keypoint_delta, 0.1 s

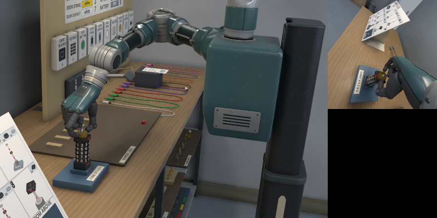R -191 476 1135, -2 100 -1, -54 -1 -84, 17, tips 16 24 106, 17 69 107, 7 43 73, -10 40 63, -22 39 57. Base. Camera 605, 2 32 95, 100 -6 0

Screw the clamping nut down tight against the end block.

R499499501490500507509500488t500500500i500500500m500500500r500500502l501499502 B500500500
